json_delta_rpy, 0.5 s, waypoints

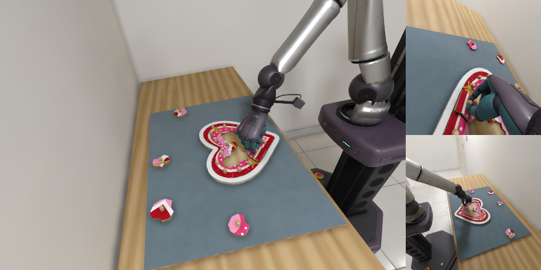R 458 35 48, -8 -9 -99, 78 61 -12, 2, tips 15 33 125, 16 57 126, 6 44 68, -10 41 60, -21 40 54. Base. Camera 673 514 561, -7 -76 -64, -98 18 -11

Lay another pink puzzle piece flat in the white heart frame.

{"arm": {"position": {"x": 1.5, "y": 0.8, "z": -4.9}, "rotation": {"roll": 2.7, "pitch": -2.7, "yaw": -0.1}, "grip": 0.00, "thumb": {"thumb_x": 0.8, "thumb_y": 5.3, "thumb_z": -1.2}, "index": {"index_x": 0.8, "index_y": -5.4, "index_z": -1.5}, "middle": {"middle_x": 0.0, "middle_y": 0.0, "middle_z": 0.1}, "ring": {"ring_x": -0.1, "ring_y": 0.2, "ring_z": 0.0}, "little": {"little_x": 0.4, "little_y": 0.0, "little_z": -0.1}}, "base": {"forward": -0.1, "left": -0.1, "turn_left": 0.0}}
